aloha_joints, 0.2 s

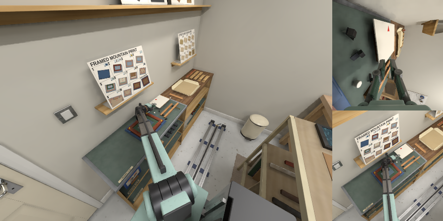R joints 35 75 125 125 -76 -52 4, 612 -609 75, 0 -94 -34, 0 -34 94, 13. Torso joints 664. Base. Head -56 42. Camera 1 100 841, 41 -62 -67, -83 -55 0
[0.613, 1.313, 0.125, 0.125, -1.324, -0.912, 0.063, 0.14, 0.664, 0.000, 0.000, 0.000, -0.985, 0.734]

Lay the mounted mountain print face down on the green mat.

[0.617, 1.278, 0.131, 0.131, -1.350, -0.909, 0.106, 0.14, 0.664, 0.000, 0.000, 0.000, -0.985, 0.735]
